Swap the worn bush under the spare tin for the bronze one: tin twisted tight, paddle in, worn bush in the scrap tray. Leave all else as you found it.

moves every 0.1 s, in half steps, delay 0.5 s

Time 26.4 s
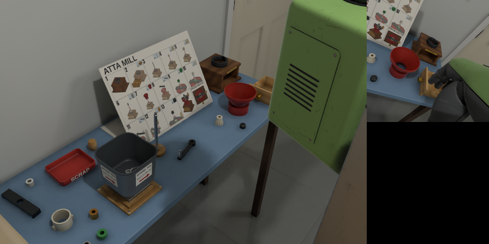C537 R604656512500600500449500586096t515488623i521606624m504606625r487607622e650549462

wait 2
Ri501500500r500489501
Ri502500500m501500500r500458494
Ri502500500m502500500r502437467
Rm502500500r503449447
Rr502478457
Rr501496479
Rr500499493
Rr500500495
R500494500e500494500
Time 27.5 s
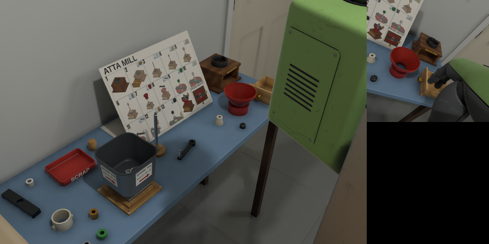C537 R604656512500600500449500586096t515488623i523605624m505606625r488563614e650549462

R500480500e500480500
R500464500e500466500
R499456499e501458499
R500458497e500460500
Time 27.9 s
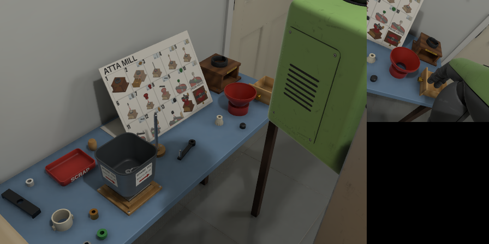C537 R604656512500600500449500586096t515488623i523606624m506606625r490539570e650549462

R500472497e500472500
hold
hold
hold
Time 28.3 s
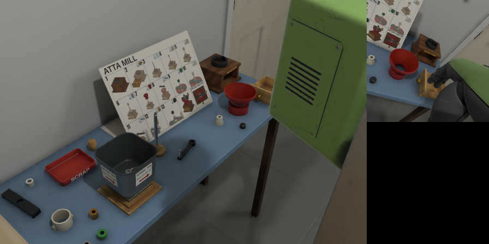C537 R604652512500600500449500586096t515488623i523606624m506606625r490540566e649545462

hold
hold
R510506485506500502500t500506501i500490501m500493500
R521518468510500506500t500512501i500485501m500488500
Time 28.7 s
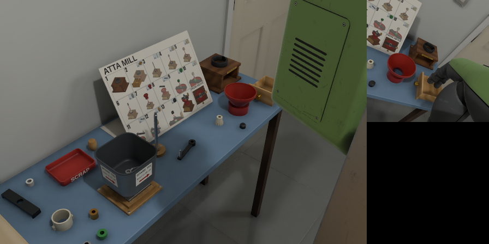C537 R604646511500600500449500586096t515488623i523606624m506606625r490540566e650539462

R520528448515500510500t500512501i501486500m500488500
R505536437519500512500t500513500i501489500m500488500
R479536433521500513500t500512500i500488500m500488500
R454534435521498513500t500513500i500487500m500488500
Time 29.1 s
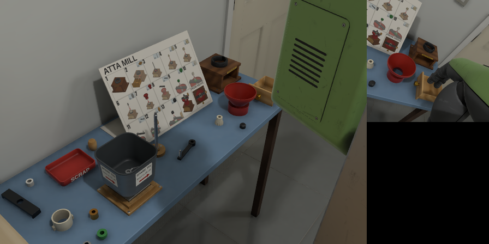C537 R604646511500600500449500586096t515488623i523605624m506606625r490540566e650539462

R428526439521498513500t500512500i500488500m500488500
R412518446519500512500t500511500i500495500m500488500
R403506456519500512500t500509500i500495500m500495500
R399494463518500510500t500502500m500495500
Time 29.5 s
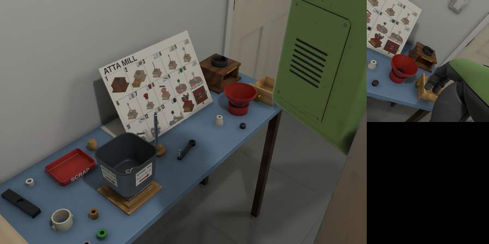C537 R607653501493599512450486585070t515504624i524587625m506590625r490540566e666557445

R396482469518500510500t500503500
R397472475516500509500t500507499i499496500m500495499r500500499
R400462480516500509500t500502500i499500500m500499500r501500500
R406454483516500509500i500501500r501500500
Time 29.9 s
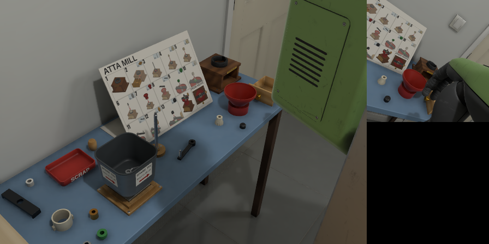C537 R591657489484595527452469582042t515518624i524574625m506575625r490540566e668590417

R411448485513500509500r500500501
R417444488513500509500
R434452490510500506500
R456464493507500504500
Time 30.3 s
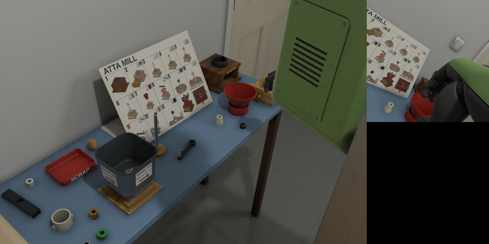C537 R569652484477590538454456577032t515524624i523570625m506571625r490540566e648617398

R480480495
R496494499501500501500
R503500500
hold
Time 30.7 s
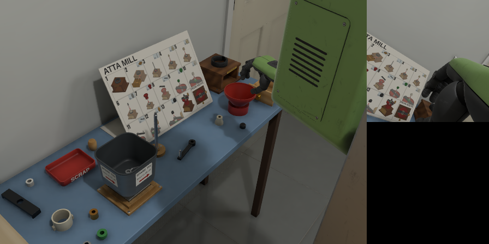C537 R549641482472584547458445572034t515522624i524572625m506572625r490540566e621630387

hold
hold
B504500500
B517500500
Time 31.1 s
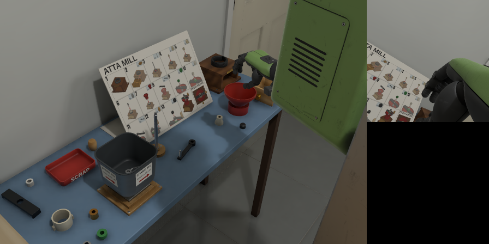C537 R545637482471582549458443571034t515522624i524572625m506572625r490540567e611633384

B533500500
B545500500
B549500501
B544500501
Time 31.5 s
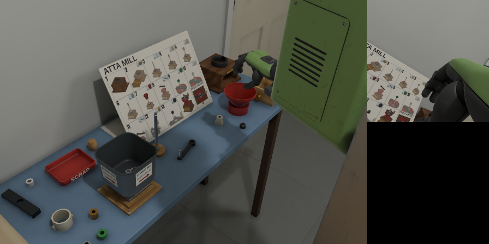C537 R545637481471582549458443571034t515522624i524572625m506572625r490540567e611632384

B530500501
hold
B501500505
B500500514
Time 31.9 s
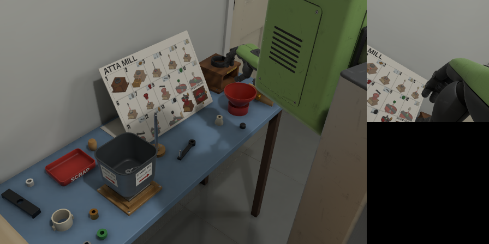C537 R538637494471582549458443571035t515522624i524572625m506572625r490540567e606632394

B502500525
R493504507 B504500535
B505500544
R497500500 B506500553
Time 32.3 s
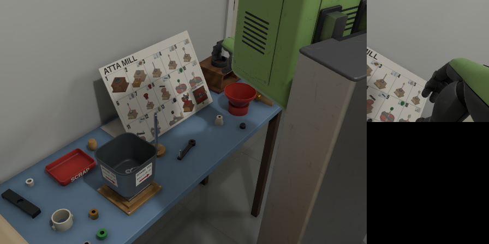C537 R532638504471582549458443571035t515522624i524572625m506572625r490540567e599632406

B506500560
B507500566
R497500500 B508501571
B509501576
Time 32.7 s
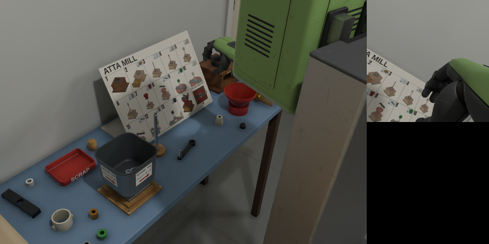C537 R522637502467582547453443567035t515522624i524572625m506572625r490540567e597632409

B509501580
B509501582
B509501583
B509501582
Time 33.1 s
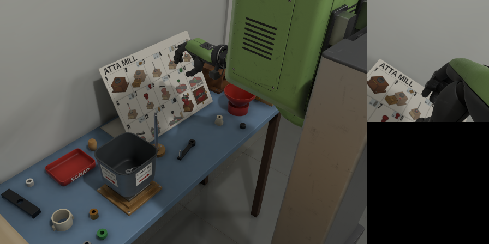C537 R500637496459582540441443557035t515522624i524572625m506572625r490540567e590632418

B508501581
B508501578
B508501574
B508501568
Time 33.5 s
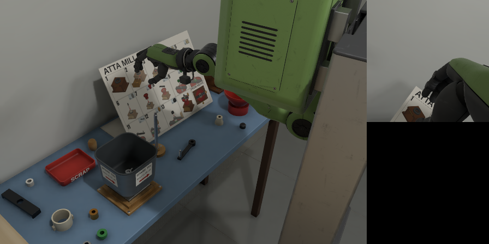C537 R472637483451582529429443542035t515522624i524572625m506572625r490540567e578633428

B507501562
B506501556
B505501548
B504501539
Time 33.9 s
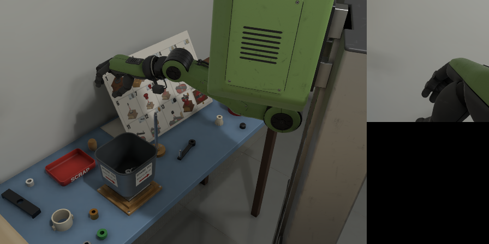C537 R448637463445582517421443524035t515522624i524572625m506572625r490540567e564633435

B503500530
R501500501 B502500520
R503500503 B501500510
hold
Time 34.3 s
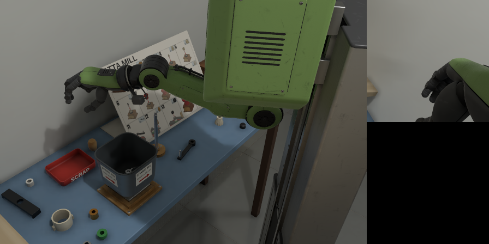C537 R433637445443582507418443509035t515522624i524572625m506572625r490540567e552633438

hold
hold
hold
hold
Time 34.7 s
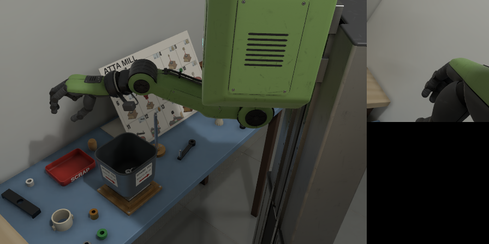C537 R428637436443582502418443503035t515522624i524572625m506572625r490540567e546633439

B496500500
B485500499
B471500498
B457500498
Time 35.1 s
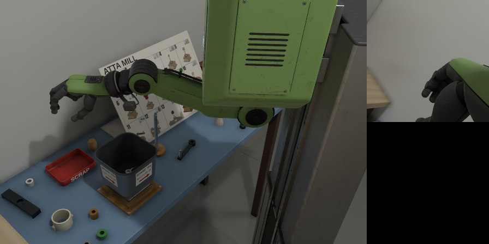C537 R429637437443582502418443503035t515522624i524572625m506572625r490540567e546632440

B447500497
B441500496
B439500495
B442500496
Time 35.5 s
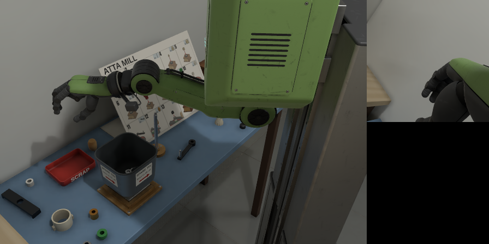C537 R431638437443582502418443503035t515522624i524572625m506572625r490540567e549632440

B449500496
B459500496
B471500497
B486500499
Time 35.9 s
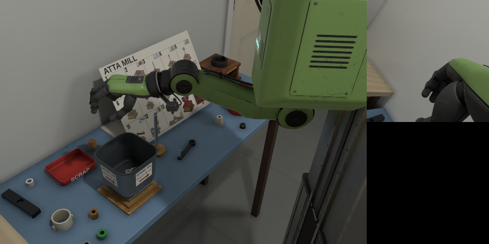C537 R456637437443582503418443504035t515522624i524572625m506572625r490540567e570632439

hold
hold
hold
hold
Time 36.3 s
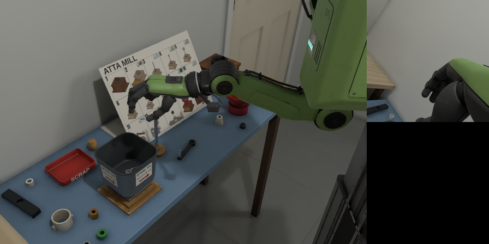C537 R478637437443582504418442505035t515522624i524572625m506572625r490540567e593632437

hold
R493510502501502493500 B500500500
R480526504499502483500
R468538506497504476500
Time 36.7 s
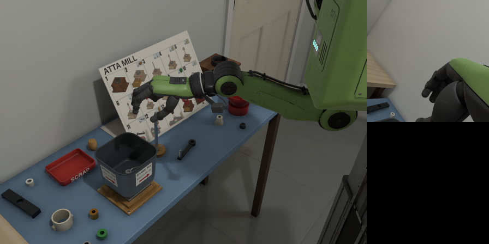C537 R478637437443582503418443505035t515522624i524572625m506572625r490540567e597632437

R465544506497504470500
R469540505497504468500
R472536504498504466500
R472530502498502466500
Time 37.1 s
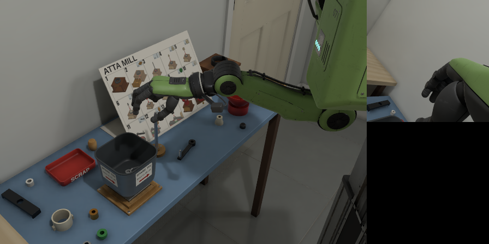C537 R478639437446584504416446505035t515522624i524572625m506572625r490540567e595633437

R473526500497502468500
R477518498497502468500
R483512498498502469500
R489506498497500476500
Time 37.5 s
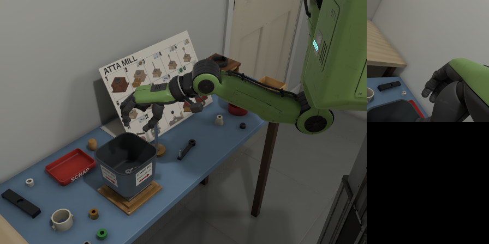C537 R472648439465594503407465509035t515522624i524572625m506572625r490540567e583635436

R493502496498500482500
R497500497
hold
hold
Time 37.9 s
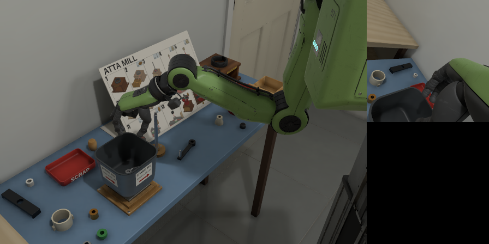C537 R467653438489599501401489511035t515522624i524572625m506572625r490540567e567635436

hold
R489516509500504500500
R483538517500506500500
R483562517
